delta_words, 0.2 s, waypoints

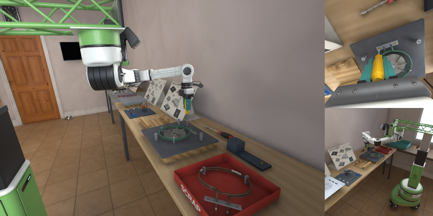R 137 292 947, 0 100 0, 27 0 -96, 27. Base. Camera 479, -2 29 96, 100 5 0

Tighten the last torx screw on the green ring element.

R up 3 ccw 24 close 26 B500500500
